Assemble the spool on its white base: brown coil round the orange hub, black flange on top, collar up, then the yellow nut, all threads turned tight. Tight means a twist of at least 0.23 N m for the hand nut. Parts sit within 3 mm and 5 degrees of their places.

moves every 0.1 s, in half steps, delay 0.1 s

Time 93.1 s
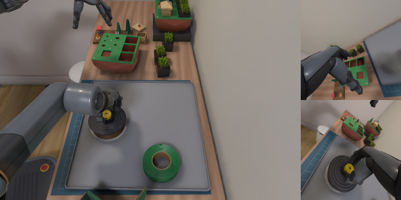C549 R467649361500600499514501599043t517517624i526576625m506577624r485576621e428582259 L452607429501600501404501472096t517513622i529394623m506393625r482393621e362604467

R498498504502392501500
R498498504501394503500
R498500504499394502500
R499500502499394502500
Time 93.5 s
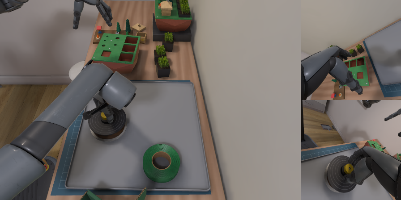C549 R468649362501600500439500580043t517517624i526576625m506577624r485576621e435591273 L452607429501600501404501472096t517513622i529394623m506393625r482393621e362604467

R499498502499394502500
R499498502497394501500
R499500502498396499500
R497500501498394499500
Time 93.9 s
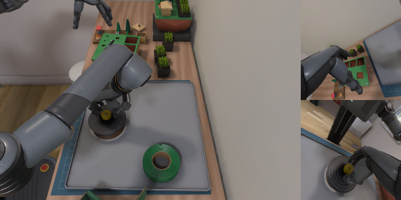C549 R468649362500600501401500513043t517517624i526576625m506577624r485576621e438595294 L452607429500600501404501472096t517513622i529394623m506393625r482393621e362604467

R497498501498406499500
R498498499498426499500
R501498498498454499500
R501500498498480499500
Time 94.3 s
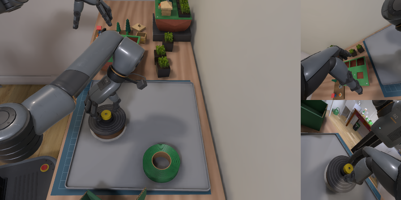C549 R467649362500600501415500448043t517517624i526576625m506577624r485576621e438591307 L452607430500600501404501472096t517513622i529394623m506393625r482393621e362604467

R500500500
hold
Rt500501500i500499500
Rt500507500i499494500m500494500r500495500
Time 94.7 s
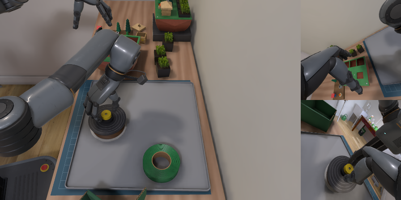C549 R467649362500600500420500441043t517517624i526576625m506577624r485576621e437590308 L452607429500600501404501472096t517513622i529394623m506393625r482393621e362604467

R501502498t500512500i499488500m500489500r501489500
Rt500512500i499489500m500488500r501489500
Rt500502499i500499499m500501500r500495500
Rt501511497i500494498m500502499
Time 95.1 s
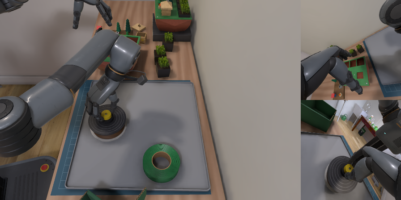C549 R467649362500600500419500441027t516525625i526569626m506568625r486566621e437590308 L452607429501600501404501472096t517513622i529394623m506393625r482393621e362604467

R500504500t502521493i499489496m500499498
R500504500500516500500t502515496i499491498
R499502497500540500500t502511497i499492498m500499500
R499504497500566500500t503513496i499490497m500498499
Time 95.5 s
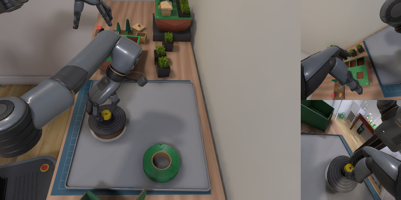C549 R468649362500600500415500448026t516527623i526570625m506570624r486566621e437590308 L452607430500600501404501472096t517513622i529394623m506393625r482393621e362604467

R498504499500588500500t503516495i499489497m500497499
R501504498500600500500t503520494i499487497m500496499
R501502498500602500500t503522493
R498502499502604501500t504523493i499484496m500494499r500499500
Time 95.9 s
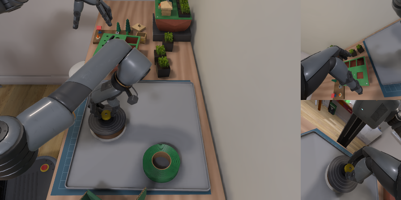C549 R468649362501600499401501510025t516527623i526570624m506569623r486566621e438592298 L452607429501600501404501472096t517513622i529394623m506393625r482393621e362604467

R498504499502604501500r500498500
R498504499502604501500
R498504499500604500500
R500504500500604500500
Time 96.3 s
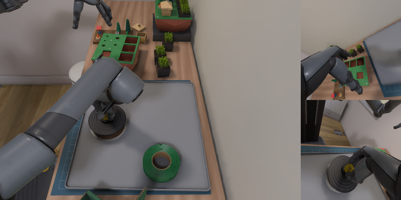C549 R467649361500600499435501576025t516527623i526569624m506569624r486565621e436592277 L452607429501600501404501472096t517513622i529394623m506393625r482393621e362604467

R500506500500604500500
R501504498500604500500
R499504497501602498500
R498506499501598498500
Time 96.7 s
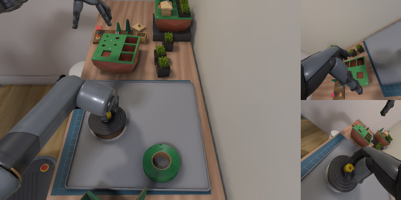C549 R467649361500600498507502600025t517527623i526570624m506569624r486564621e429586261 L451607429501600501404501472096t517513622i529394623m506393625r482393621e362604467

R497506501500600500500
R497506501500602500500
R497506501500604500500
R499506502500604500500
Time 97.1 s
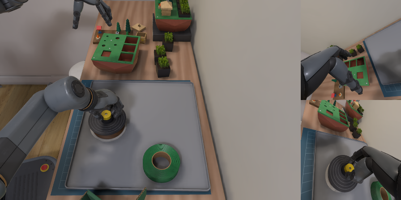C549 R467649362499600499573501569025t516528623i526569624m506569624r486564621e427585257 L451607429501600501404501472096t517513622i529394623m506393625r482393621e362604467

R500508500499590497500
R500506500498570499500
R500506500498542499500
R501506498498518499500
